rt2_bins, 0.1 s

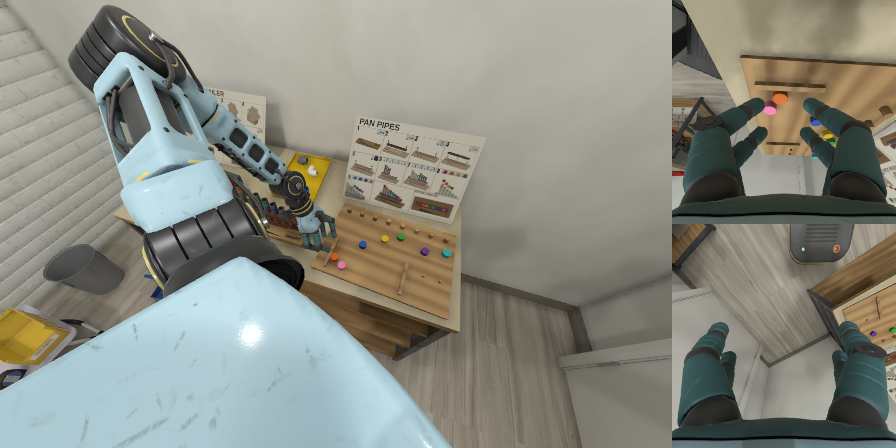R 365 -262 406, 0 0 -100, 0 100 0, 112, tips 19 -66 131, 19 66 131, -19 66 131, -19 -66 131. L 297 371 88, 21 -34 -91, 84 54 0, 39, tips 19 28 131, 19 -28 131, -19 -27 131, -19 27 131. Base. Head 52 53. Camera 98 60 659, 37 48 -80, 79 -61 0

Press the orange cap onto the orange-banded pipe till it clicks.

0 128 128 128 128 128 128 0 128 128 128 128 128 128 128 128 128 128 128 128 130 122 124 128 128 128 166 128 128 128 128 128 128 128 128 128 128 128 128 128 128 128 128 128
